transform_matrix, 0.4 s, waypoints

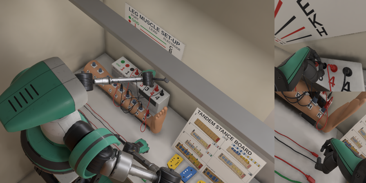R 316 -162 847, 0 1 -100, 100 2 0, 12, tips 18 28 107, 17 66 108, 6 43 74, -10 40 66, -21 40 59. L 634 55 972, 10 -1 -99, -78 -62 -7, 1, tips 17 -34 106, 18 -56 109, 7 -45 63, -11 -43 55, -22 -42 50. Base. Camera -258 -614 2420, 44 38 -81, 71 -70 6
right matrix: -0.021 1.000 0.001 0.316 1.000 0.021 0.009 -0.162 0.009 0.001 -1.000 0.847; gripper: 0.012; thumb: 0.018 0.028 0.107; index: 0.017 0.066 0.108; middle: 0.006 0.043 0.074; ring: -0.010 0.040 0.066; little: -0.021 0.040 0.059
left matrix: 0.617 -0.781 0.101 0.634 -0.784 -0.621 -0.015 0.055 0.074 -0.070 -0.995 0.972; gripper: 0.001; thumb: 0.017 -0.034 0.106; index: 0.018 -0.056 0.109; middle: 0.007 -0.045 0.063; ring: -0.011 -0.043 0.055; little: -0.022 -0.042 0.050
base: 0.000 0.000 0.000

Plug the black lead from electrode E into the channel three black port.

right matrix: -0.022 1.000 -0.001 0.317 1.000 0.022 0.010 -0.162 0.010 0.000 -1.000 0.847; middle: 0.006 0.044 0.074
left matrix: 0.618 -0.781 0.095 0.634 -0.783 -0.621 -0.014 0.057 0.070 -0.066 -0.995 0.962; gripper: 0.000; thumb: 0.021 -0.059 0.090; index: 0.025 -0.032 0.091
